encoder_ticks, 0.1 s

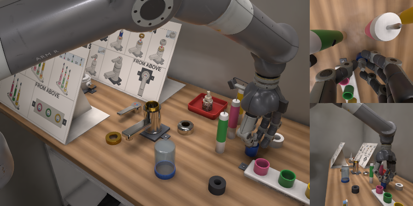R joints 56 67 25 61 -46 67 -21, 579 -486 61, 0 0 -100, 89 -46 0, 20, tips 0 -20 175, 30 8 177, 0 23 178, -30 7 177. Torso joints 863. Base. Camera -111 -482 616, 76 33 -56, 38 -93 -2
2680,2807,2331,2740,1529,2815,1812,20,0,-20,175,30,8,177,0,23,178,-30,7,177,863,0,0,2048

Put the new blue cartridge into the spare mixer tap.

2680,2807,2331,2740,1529,2816,1811,5,0,-16,174,30,6,177,0,14,176,-30,6,176,863,0,0,2048
